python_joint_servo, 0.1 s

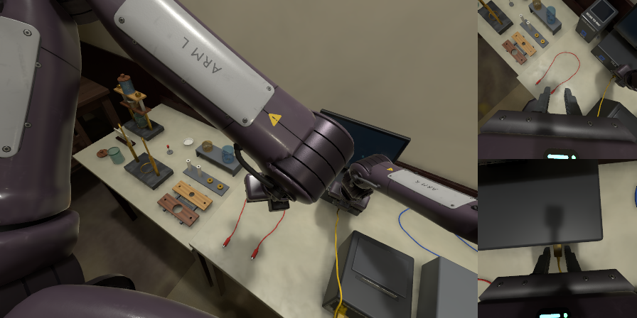R joints 79 14 -115 53 -51 -8 145, 650 -145 53, 30 -7 -95, -20 -98 0, 28. L joints 136 11 -119 126 -68 11 -133, 408 82 317, 35 20 -92, 50 -87 0, 28. Torso joints 824. Base. Camera 130 31 735, 63 27 -73, 39 -92 0
right.servo_j([1.378, 0.239, -2.005, 0.920, -0.892, -0.135, 2.525])
right.gripper.move(0.028)
left.servo_j([2.371, 0.200, -2.072, 2.205, -1.195, 0.188, -2.330])
left.gripper.move(0.028)
torso.move(0.824)
base.move(0.000, 0.000, 0.000)

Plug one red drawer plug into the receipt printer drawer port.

right.servo_j([1.385, 0.245, -2.001, 0.933, -0.899, -0.139, 2.529])
left.servo_j([2.354, 0.186, -2.079, 2.191, -1.205, 0.190, -2.284])
